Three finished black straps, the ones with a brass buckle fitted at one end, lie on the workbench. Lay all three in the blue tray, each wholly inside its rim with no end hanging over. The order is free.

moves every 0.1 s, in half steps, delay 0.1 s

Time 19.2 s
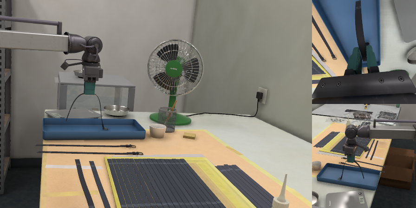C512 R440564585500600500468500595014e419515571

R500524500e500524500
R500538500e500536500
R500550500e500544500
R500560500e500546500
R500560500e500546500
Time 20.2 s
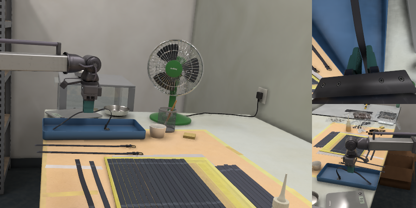C512 R440584585500600500468500595014e419535571

R500558500e500546500
R500558500e500544500
R500554500e500546500
R500546500e500546500
R500532500e500532500
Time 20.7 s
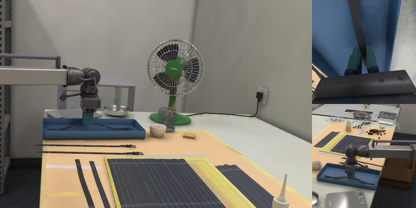C512 R440596585500600500468500595014e419548571

hold
hold
hold
hold
R500500500500500500512
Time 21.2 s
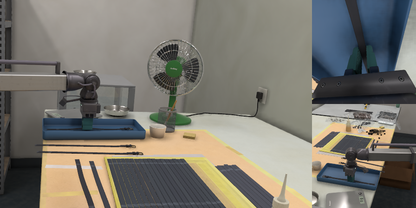C512 R440600585500600500468500595014e419552571

hold
hold
hold
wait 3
R500488500e500488500
R500472500e500472500
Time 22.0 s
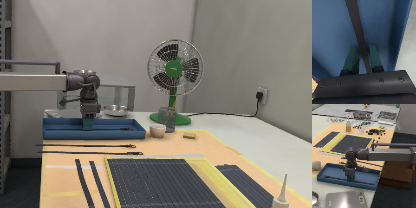C512 R440600585500600500468500595026e419552571

R500456500e500460500
R500454500e500456500
R500460500e500460500
R500474500e500474500
hold
